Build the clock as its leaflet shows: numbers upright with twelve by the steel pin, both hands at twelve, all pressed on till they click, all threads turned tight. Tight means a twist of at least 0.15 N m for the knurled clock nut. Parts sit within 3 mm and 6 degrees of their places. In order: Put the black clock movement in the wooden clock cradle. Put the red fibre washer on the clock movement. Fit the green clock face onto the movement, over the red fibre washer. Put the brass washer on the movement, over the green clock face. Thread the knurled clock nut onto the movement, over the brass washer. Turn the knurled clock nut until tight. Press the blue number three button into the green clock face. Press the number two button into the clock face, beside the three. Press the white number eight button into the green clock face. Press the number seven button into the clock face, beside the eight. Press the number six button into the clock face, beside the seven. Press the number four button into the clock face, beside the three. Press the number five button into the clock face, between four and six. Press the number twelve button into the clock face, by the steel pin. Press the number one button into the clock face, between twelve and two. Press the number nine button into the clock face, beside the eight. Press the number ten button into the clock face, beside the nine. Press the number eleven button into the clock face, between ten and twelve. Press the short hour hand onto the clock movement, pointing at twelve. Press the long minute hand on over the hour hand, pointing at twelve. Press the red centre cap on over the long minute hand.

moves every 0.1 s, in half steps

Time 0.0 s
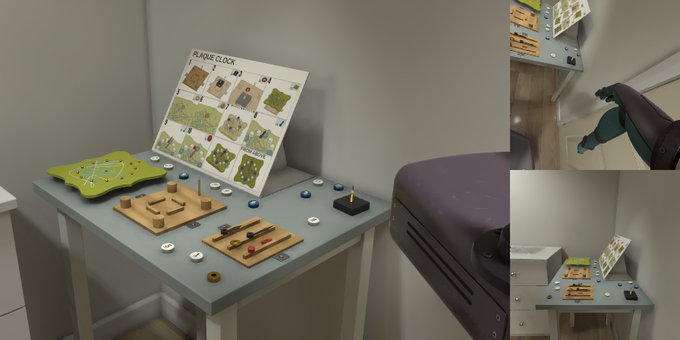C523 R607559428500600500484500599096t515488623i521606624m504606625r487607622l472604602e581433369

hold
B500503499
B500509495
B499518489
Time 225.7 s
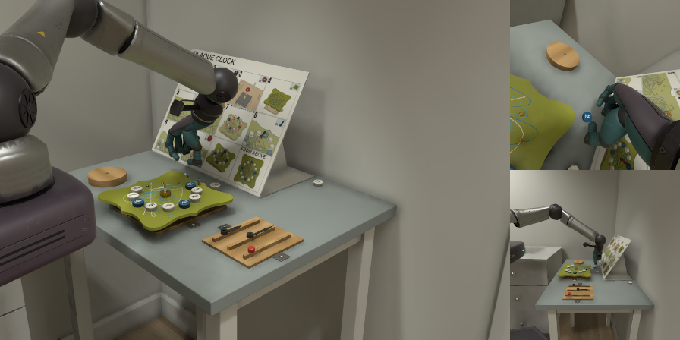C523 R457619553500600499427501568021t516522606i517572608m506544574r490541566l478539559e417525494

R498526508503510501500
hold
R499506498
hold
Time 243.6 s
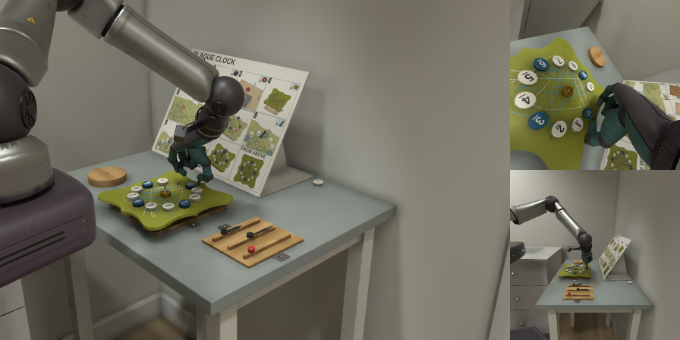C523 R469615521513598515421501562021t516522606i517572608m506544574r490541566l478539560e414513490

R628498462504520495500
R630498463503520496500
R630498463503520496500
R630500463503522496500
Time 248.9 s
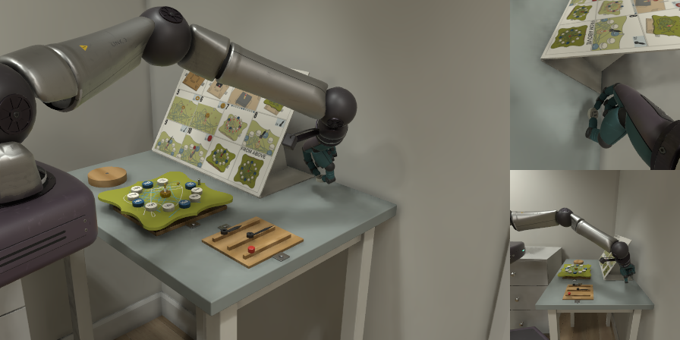C523 R537619531529595513460499592008t518530607i519562608m507544564r490541557l479540552e457533486

R416478400498506501500
R406478403498508501500
R399480411498508501500r500501499l500501500
R388484436498508501500e414444510
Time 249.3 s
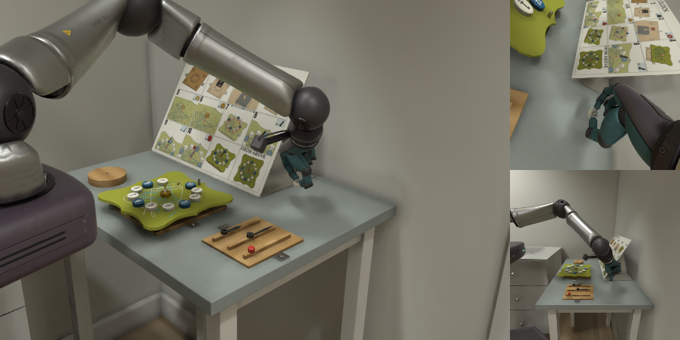C523 R523615515530595512464500593009t518530607i519562608m507545563r490542556l478541551e445521488

R377490467498506501500e401452511
R368494497498506501500e393460508
R366498518498506501500e386462503
R368498529500506500500e384466497
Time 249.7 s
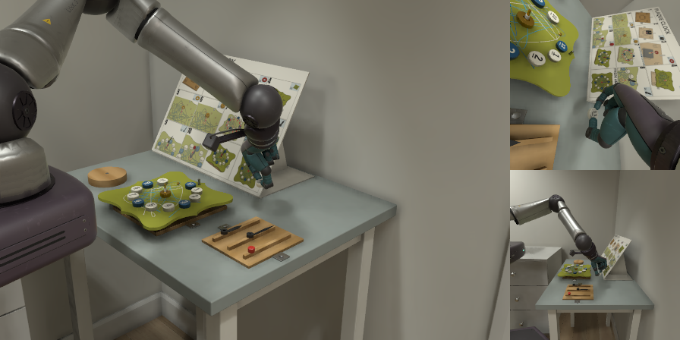C523 R502614513530595510468500595009t518530607i519562608m507545563r490542556l478542551e427514490

R368500533500506500500e385468490
R371500534500506500500e387470484
R374500532499506503500e393470479
R383498532499506503500e400474475
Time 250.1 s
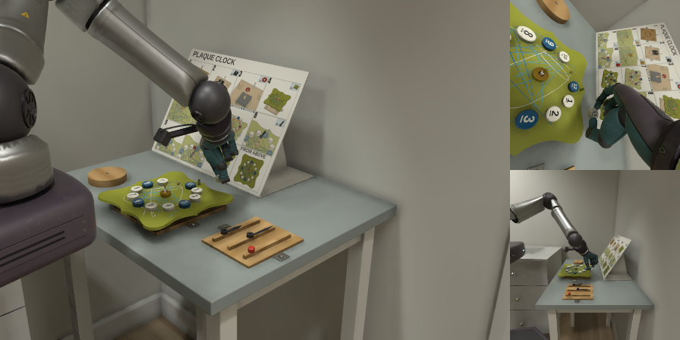C523 R483614518530595510470500596009t518530607i519562608m507545563r490542556l478542551e408508487

R394498528500506500500
R410500524500506500500
R428498519
R446500514
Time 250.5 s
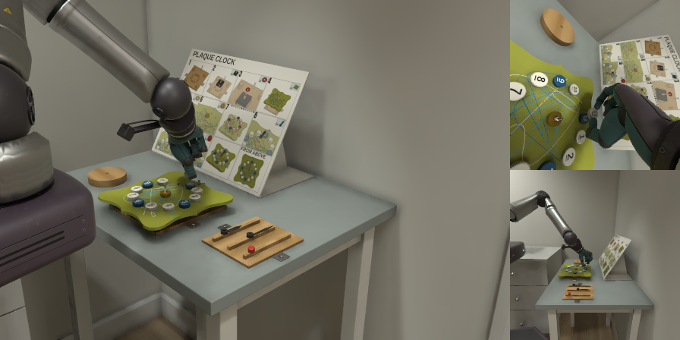C523 R464614523530595508474500597009t518530607i519562609m507545563r490542556l478542551e395505483

R460498510500502500500t502513493r500501500
R475498504
R487498500
hold
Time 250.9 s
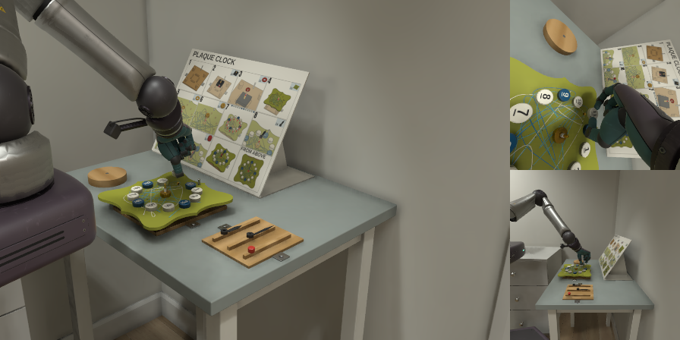C523 R459614525530595508475500597009t519530607i519562609m507545563r490543556l478542551e391503481

hold
hold
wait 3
R502504499499500503500
R502508499497500506500
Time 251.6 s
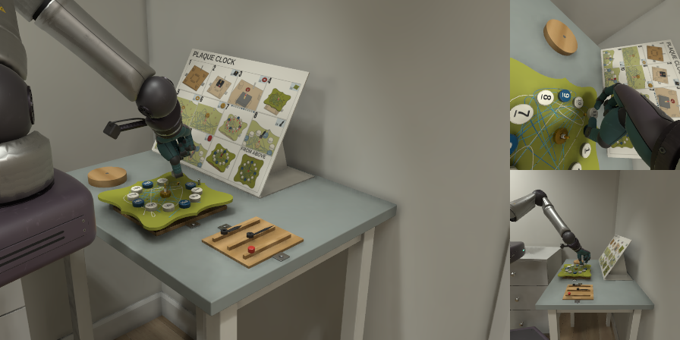C523 R459614525530595508475500597009t519530607i519562609m507545563r490543556l478542551e391503481

R504516498494502510500
R506518499493502513500
R504520500494502510500
R502518499
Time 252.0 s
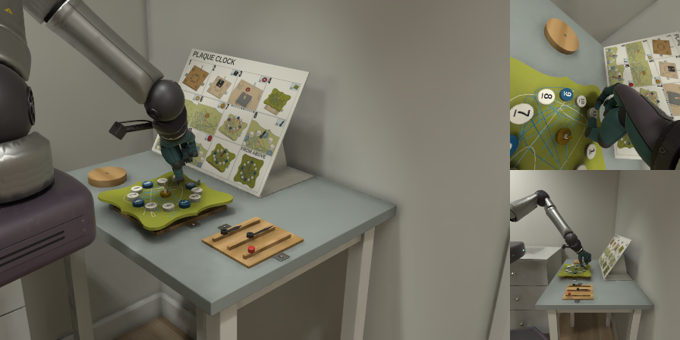C523 R459618525524597503476502597009t519530607i519562609m507545563r490543556l478542551e396504483

R500516500497500504500
R501516497499500503500e501518511
R501516497
R501516497
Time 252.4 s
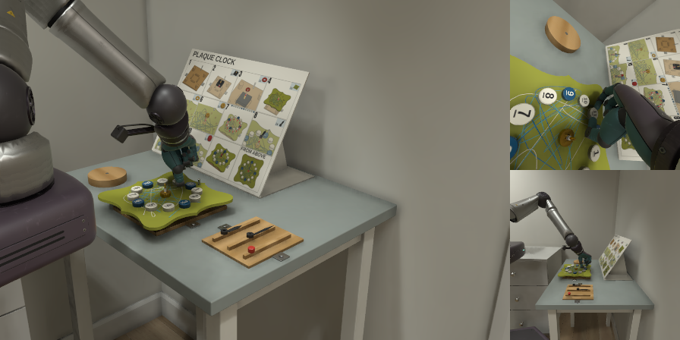C523 R459620525523597503476503597009t519530607i519562608m507545563r490543556l478542551e397506484

hold
hold
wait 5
R501506497
R501500497t500510496i501489495
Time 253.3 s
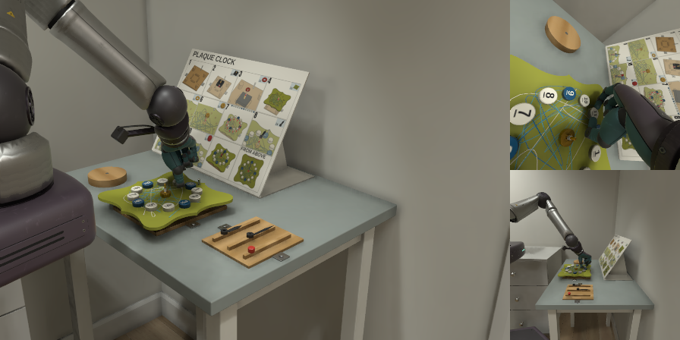C523 R459620525522597503476502597009t519530606i519563608m507545563r490543556l478542551e397507485

Rt500503499i500496499
Rt500499500i500501500
Rt500496500i500503500
Rt499494500i500505500
Rt499492501i499508499m500499505r500498503l501498502
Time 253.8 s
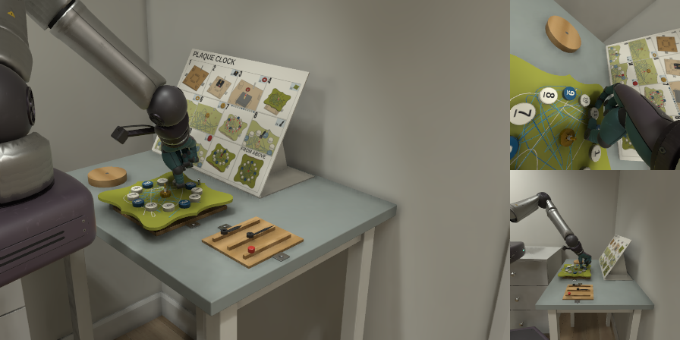C523 R459620525522597503476503597015t519526606i519566608m507545563r490543556l478542551e397507485

Rt499497500i499506499m500499506r500499503l500498505
Rt499500500i499503500m500500506r500498506l500499504
Ri499500500m500500506r500500504l500499502
Rm500500505r500500504l500500502
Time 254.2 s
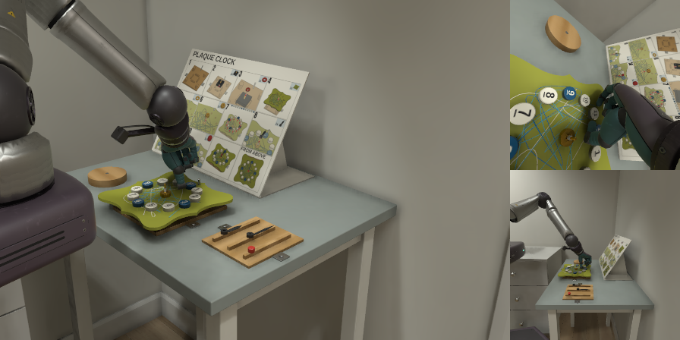C523 R459620525523597503476503597020t517523606i517571608m507544570r490541562l478540555e397507485

Rm500500504r500500502
Rr500500502
Rr500500502l501500502
hold
Rr500499501
Rl500500501
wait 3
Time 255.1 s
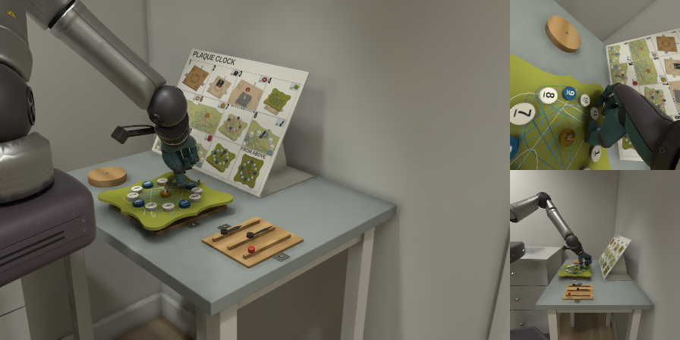C523 R459620525523597503476503597019t517523606i517571608m507544574r490540566l479540559e397507485

R501488497
R501478497
R501474497499500507500
R501476497499500514500
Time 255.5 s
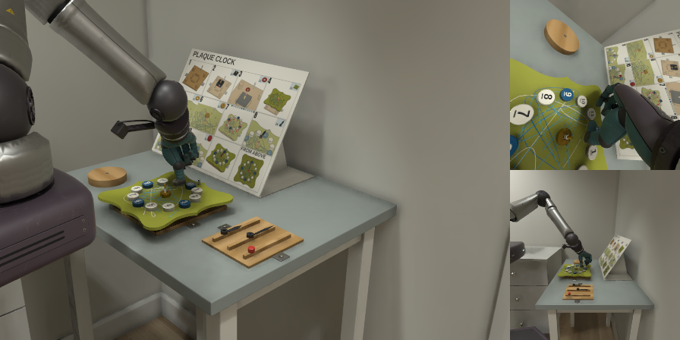C523 R459617525521598503476503597019t517523606i517571608m507544574r490540566l479540559e397505483

R505482497499500523500
R506486499496500527500
R506488499496500527500
R504490498496500523500
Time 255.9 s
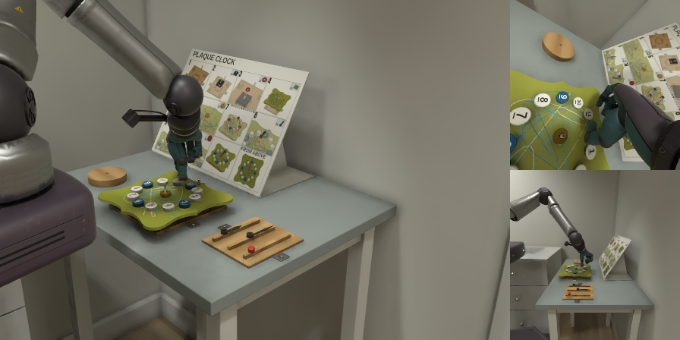C523 R459616525508600501476501597019t517523606i517571608m507544574r490540566l479540559e405502484

R502492499500500516500
R501496497500498512500
R501496497499480507500
R501498497499458503500
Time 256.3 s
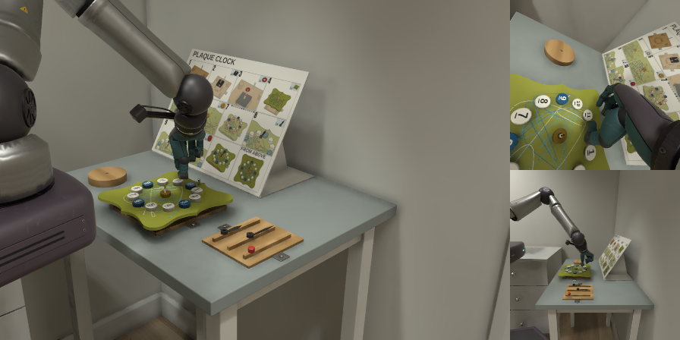C523 R459615525500600500470500595019t517523606i517571608m507544574r490540566l479540559e409502484

R501498497500426500500e541532521
R501500497500400500500
R501500497500382500500
R503498496498376501500
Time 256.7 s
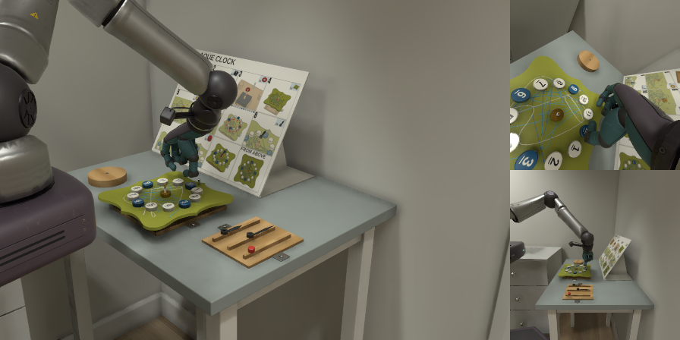C523 R459615525501600500430500572019t517523606i517571608m507544574r490540566l479540559e416507487

R503498496498374501500
R502498495498374501500
R501500497498374501500
R501498497498376501500e504558520
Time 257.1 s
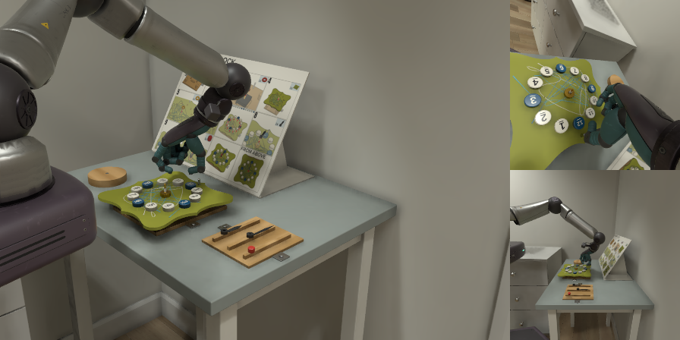C523 R459615525501600500400501498019t517523606i517571608m507544574r490540566l479540559e422516491

R501498497498376501500
R501498497500376500500
R499500498500376500500
R499500498500378500500
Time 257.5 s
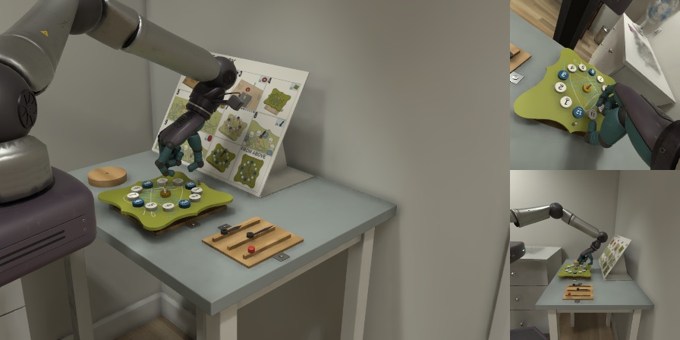C523 R459615525501600501426501432019t517523606i517571608m507544574r490540566l479540559e419523494

R499498498498394501500
R501496497498416501500
R505492493500448500500
R508488485500470500500t500504500i500495500
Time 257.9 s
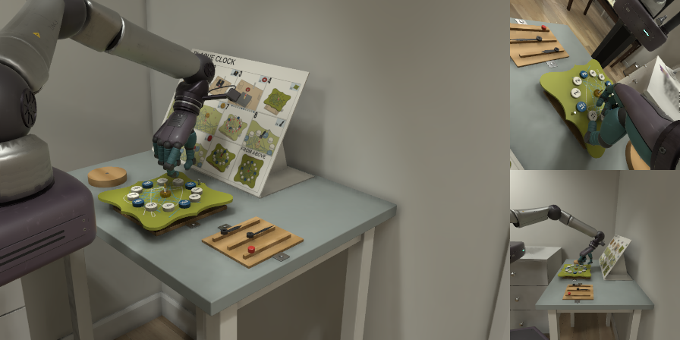C523 R459614525500600500462500407019t517523606i517571608m507544574r490540566l479540559e412525494

R516486471499482498500t500503499i501497499
R521488459499480498500t500503500i500497500
R529490445499474498500t500503499i501496499m500500499
R534494433500466500500t500501501i500499501m499500500
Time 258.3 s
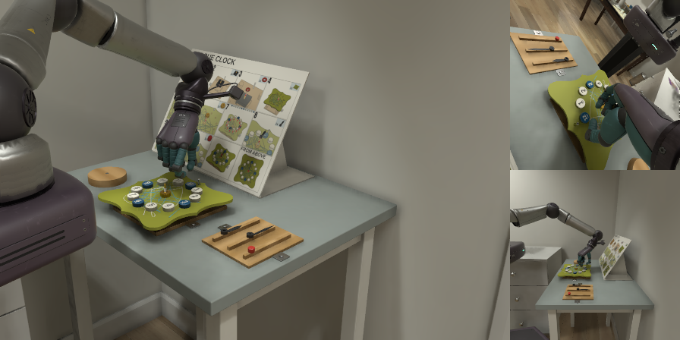C523 R463613518500600500476500403012t517528606i518566607m507544574r490540566l479540559e409522493

R541494421500460500500t500502499i500496499m500500499e462480489
R547496411500456500500t500499501i500501501m500500501e453490489
R551498402500456500500t500499500e451496490
R554498398500456500500e448508492
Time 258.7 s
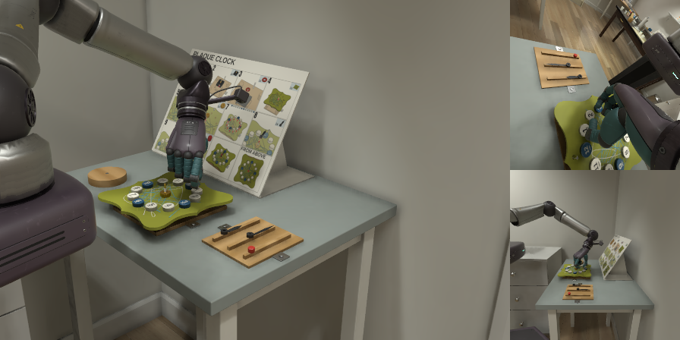C523 R471612503500600501501501400013t517528606i518566608m506544574r490540566l479540559e402520491

R555498397499456498500e453510494
R553500401499454498500e451518495
R547502411499456498500e463514495
R541508421499458498500
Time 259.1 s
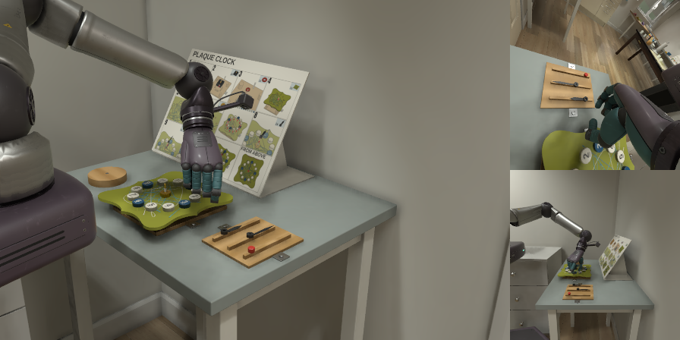C523 R479613488499600501526501403013t517527606i518566608m506544574r490540566l479540559e395521490

R537514434499464498500
R531522444499468498500
R523528458499474498500
R515530469499478498500
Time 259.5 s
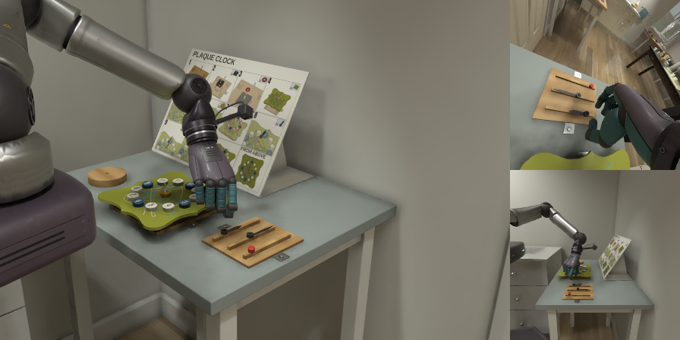C523 R484616479500600500543500410013t517527606i518566608m506544574r490540566l479540559e394521490

R508528482500484500500
R503522489500488500500
hold
hold
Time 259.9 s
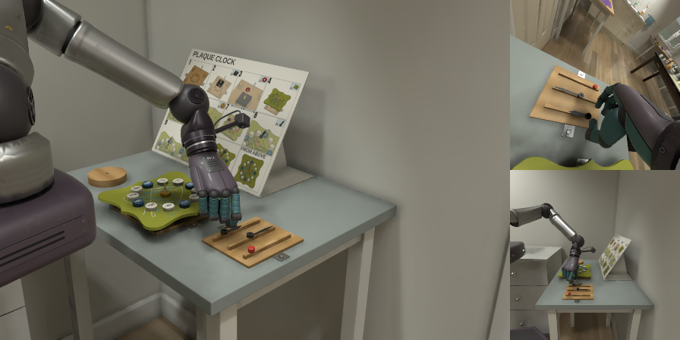C523 R485620478500600500549500413013t517527606i518566608m506544574r490540566l479540559e394522490

R501502497
hold
hold
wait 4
R501506497
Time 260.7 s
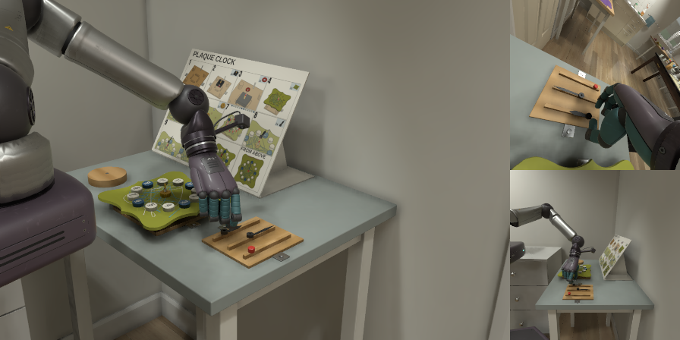C523 R485620478500600500549500413013t517527606i518566608m506544574r490540566l479540559e394523490

R503514496
R503522496
R503526496
R501524497
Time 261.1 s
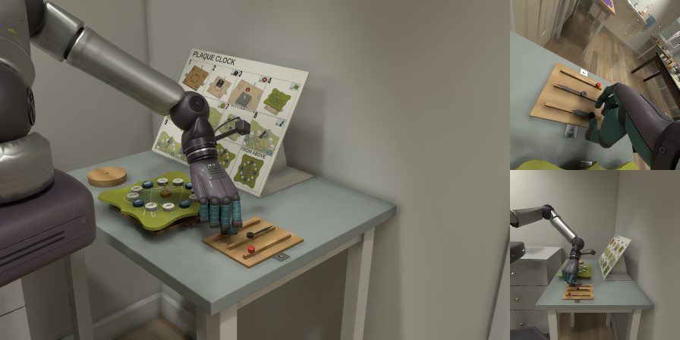C523 R485624477500600500549500413013t517527606i518566608m506544574r490540566l479540559e395525491

R501520497
hold
Rt500505500i500495500
hold
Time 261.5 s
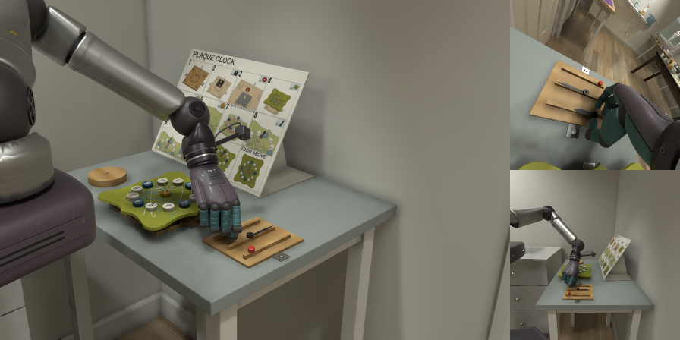C523 R485626477500600500549500413011t517528606i518565608m506544574r490540566l479540559e396526492

Ri500495500
R501500497502502499500i500495500
Rt500501500i500495500
Rt501502500i501494500
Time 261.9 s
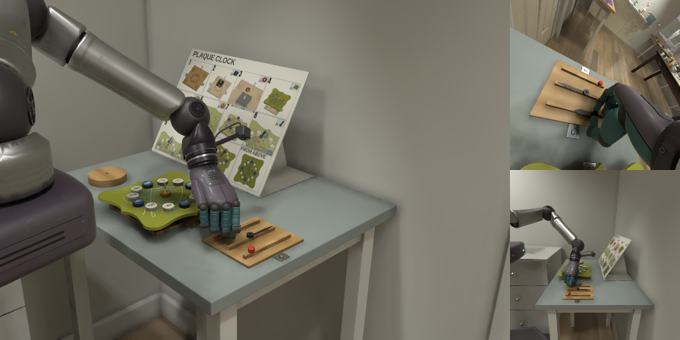C523 R486626477500600500548500413004t517533606i518558609m506544574r490540566l479540559e396526492

Rt500501500i500499499
Rt501502499i501497498m500500499
Rt500506497i501494496m500500497r500500497l500500498
R501494497t501508495i502492495l501500497
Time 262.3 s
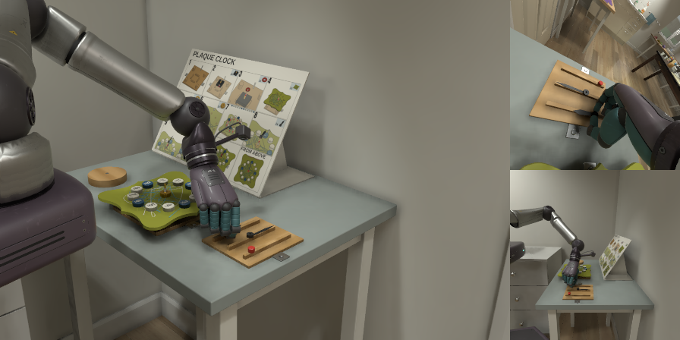C523 R486626477501600500548500412002t518534606i518557608m506544572r490540564l478540558e396526492

R501486497m500500497r500500497
R499472498t501509496i502490495m500500497r500500497l501501498
R496456500m500500497l500500498
R485442510m500500497r500500497l500500498
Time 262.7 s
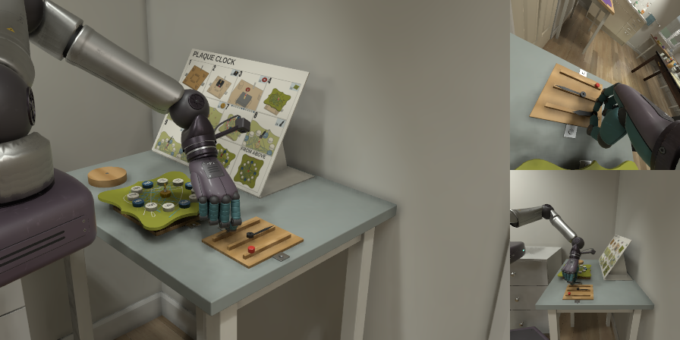C523 R485621478501600500549500413002t518534606i520557608m506544569r490540561l479540555e395524491

R469430526m500500497r500500497l500500498e452478478
R446434548e428494473
R425448568m500500497r500501498l500501498e420504471
R410470581
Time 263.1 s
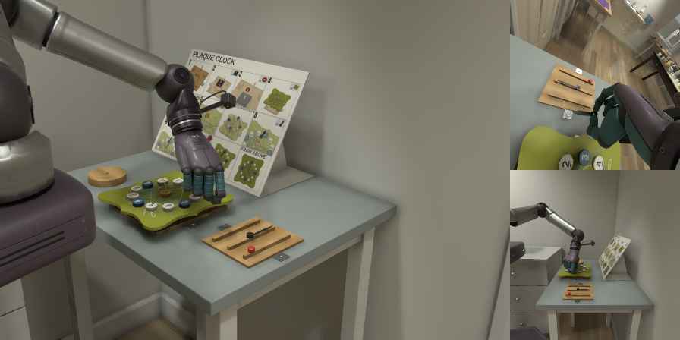C523 R476611486501600501548500413002t518534606i520557608m506544565r491541558l479541552e385521487

R405486586
R410494581m500501498r499501499l500501499
R418498574
R430500563
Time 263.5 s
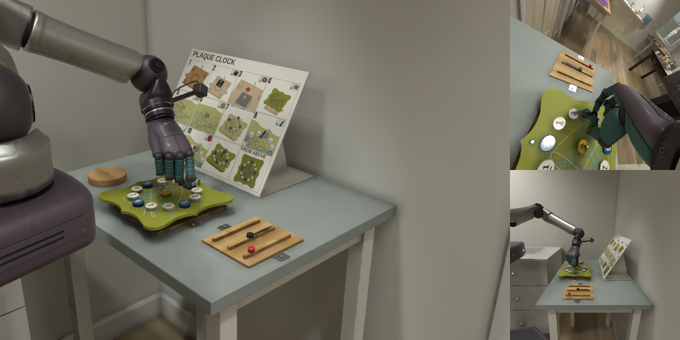C523 R461610500501600500548500413002t518534606i520557608m506545563r490542557l478542551e375522482

R442500552r500501499
R455500538
R469498526
R481498515
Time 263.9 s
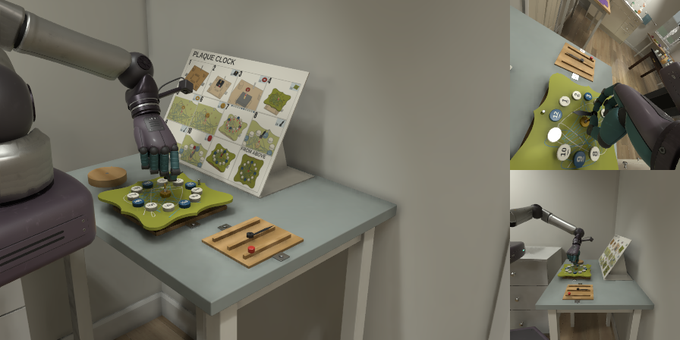C523 R454610507501600500548500412002t518534606i520557608m506545563r490542556l478542551e372523481

hold
hold
R499500498
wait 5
R501500497502502499500
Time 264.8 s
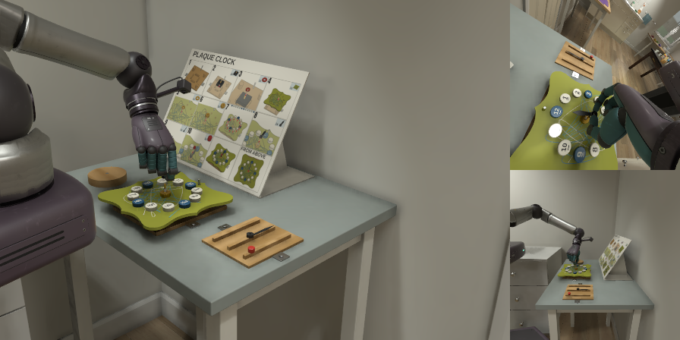C523 R453610507500600500548500413002t518534606i520557608m506545563r490542556l478542551e372523481

R500502500502506499500
R500506500503512501500
R498508501501516502500
R499510498501516502500
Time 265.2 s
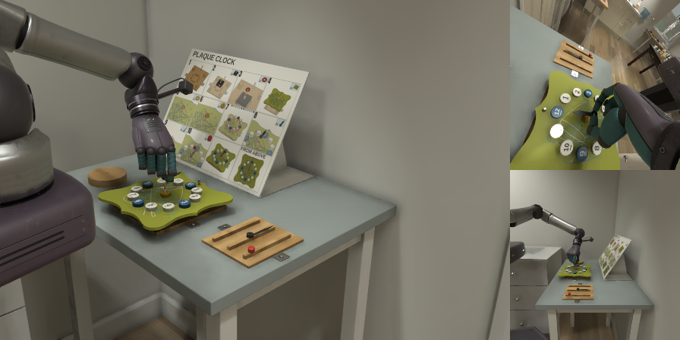C523 R453611508500600501544501410002t518534606i520557608m506545563r490542556l478542551e373524482

R499512498501514502500
R499514498503510501500
R499516498
R501518497500502500500
